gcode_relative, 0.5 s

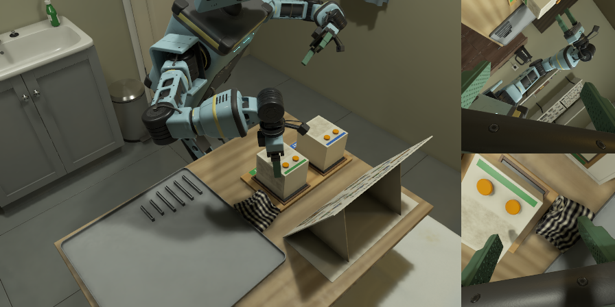R 512 -420 190, 10 6 -99, 48 -87 0, 92. L 417 91 255, -4 -98 -20, 55 -19 81, 110. Base. Camera 840 -1192 1029, -38 61 -69, 86 50 -4

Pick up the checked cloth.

T1 G91 G1 X-19.8 Y-54.7 Z-59.2 A2.4 B-3.8 C32.5 S92.8
